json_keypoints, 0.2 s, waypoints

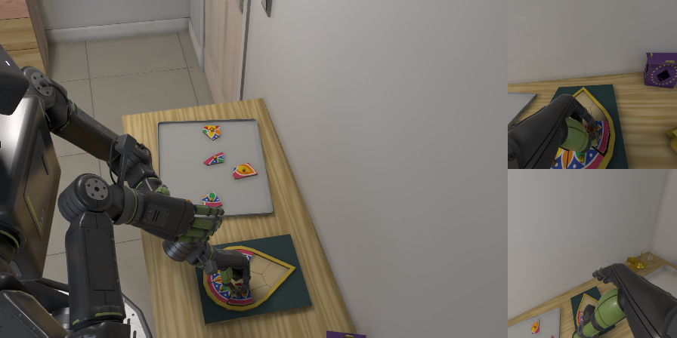R 387 -75 449, 33 66 -68, 87 -50 -6, 96, tips 15 -12 123, 21 106 124, 4 106 125, -13 107 122, -28 104 102. L 509 -53 42, 24 -41 -88, -88 -48 -2, 0, tips 15 -35 124, 16 -55 126, 6 -45 65, -10 -42 58, -22 -41 52. Base. Camera 390 -673 1264, 12 63 -77, 99 -9 8
{"right": {"points": [348.0, -153.8, 530.6, 336.9, -46.4, 452.3, 437.4, -103.9, 445.3], "thumb": [14.9, -12.0, 123.1], "index": [21.1, 105.6, 124.2], "middle": [3.9, 106.3, 125.3], "ring": [-12.5, 106.7, 121.6], "little": [-28.2, 104.3, 102.2]}, "left": {"points": [479.4, -4.3, 147.5, 499.8, -57.8, 41.5, 517.3, -48.2, 41.9], "thumb": [15.5, -35.1, 124.4], "index": [16.1, -55.2, 125.9], "middle": [6.4, -45.0, 64.7], "ring": [-9.6, -41.8, 57.8], "little": [-21.7, -40.9, 52.3]}, "base": [0.0, 0.0, 0.000]}

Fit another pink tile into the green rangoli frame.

{"right": {"points": [348.1, -153.6, 530.7, 337.0, -46.4, 452.2, 437.5, -103.9, 445.3]}, "left": {"points": [479.3, -4.4, 144.1, 499.6, -57.9, 38.2, 517.4, -48.1, 38.5], "thumb": [17.0, -43.1, 122.3], "index": [17.1, -47.3, 123.4], "middle": [6.4, -45.0, 64.6], "ring": [-9.7, -41.9, 57.6], "little": [-21.1, -40.2, 52.8]}, "base": [0.1, 0.1, 0.000]}
